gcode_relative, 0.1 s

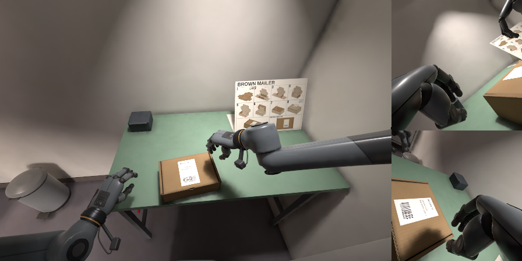R 486 -88 176, 12 5 -99, 68 73 12, 26, tips 17 25 124, 25 68 124, 6 68 124, -15 69 121. L 395 230 135, 70 -19 -69, -67 17 -73, 22, tips 17 -27 123, 25 -67 125, 6 -66 124, -13 -40 67. Base. Head -1 45. Camera 132 -1 652, 71 -1 -70, -1 -100 0

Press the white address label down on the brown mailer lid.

T1 G91 G1 X2.5 Y-16.6 Z3.7 A0.2 B-0.8 C0.0 S25.7
T2 G91 G1 X0.0 Y0.0 Z0.0 A0.0 B0.0 C0.0 S22.7
